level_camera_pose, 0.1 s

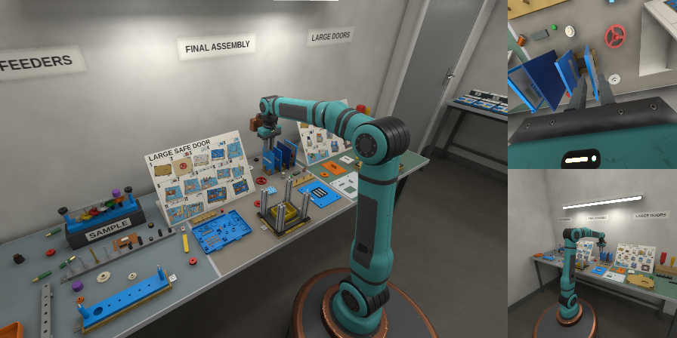R 79 627 1102, 0 100 0, -83 0 -55, 22. Base. Camera 771, 1 56 83, 100 -1 0
R520657526500600500417500445022 B500500500

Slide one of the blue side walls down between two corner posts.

R520661525500600500417500445022
